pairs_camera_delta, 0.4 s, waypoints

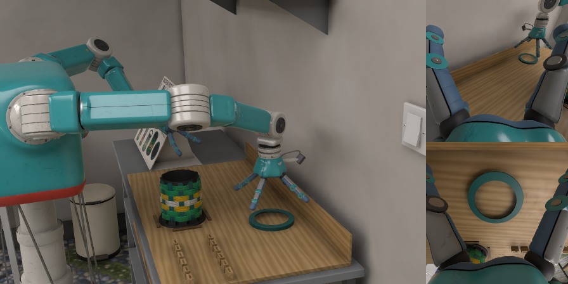R 155 156 1522, 5 95 29, -51 27 -81, 126, tips 0 -100 104, 103 0 101, 0 104 100, -103 0 102. L -61 -42 1814, 90 22 -38, -25 -46 -85, 126, tips 0 94 109, 92 0 111, 0 -94 110, -95 0 109. Base. Camera 1492, -4 -96 -29

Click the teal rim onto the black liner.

R: position x=+1 y=+6 z=+4 thumb thumb_x=+0 thumb_y=+8 thumb_z=+6 index index_x=-11 index_y=+0 index_z=+10 middle middle_x=+0 middle_y=-12 middle_z=+11 ring ring_x=+10 ring_y=+0 ring_z=+8 | L: position x=+0 y=+0 z=+0 thumb thumb_x=+0 thumb_y=-1 thumb_z=+0 index index_x=+2 index_y=+0 index_z=-1 middle middle_x=+0 middle_y=+0 middle_z=+0 ring ring_x=+1 ring_y=+0 ring_z=+0 | base forward=+0 left=+0 turn_left=+0.0
